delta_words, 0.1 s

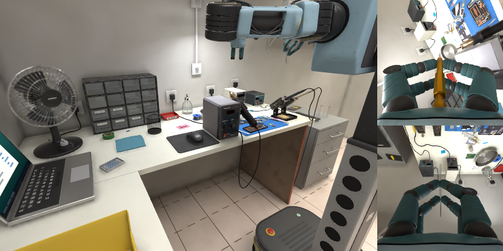R 582 44 1209, -26 82 51, -89 0 -46, 0, tips 19 -7 130, 19 6 130, -19 9 130, -19 -7 131. L 235 55 1009, 12 77 63, -15 64 -75, 4, tips 19 10 109, 19 -11 109, -19 -6 108, -19 6 108. Base. Camera 1214, -1 39 92, 100 2 0

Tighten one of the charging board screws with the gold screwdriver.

R down 1 away 2 tipaway 0t500502499i500497499m500496498r500504498 L right 56 down 38 away 20 tipnear 13 cw 3 tipleft 3 close 4t500495497i502508494m500506496r500495496 B500500500
